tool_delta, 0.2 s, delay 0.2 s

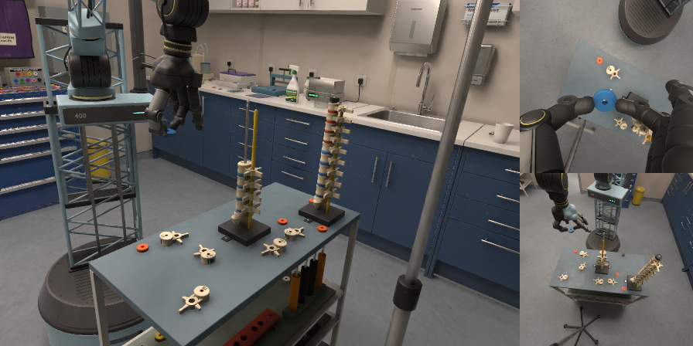R -206 221 815, -15 99 5, 30 0 95, 30, tips 0 -30 158, 30 101 174, 0 23 160, -30 104 173. Camera 557, 2 36 93, 100 -6 0

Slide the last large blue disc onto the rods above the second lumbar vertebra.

R465554407495495525485t500503499i500500500m500495498r500505497
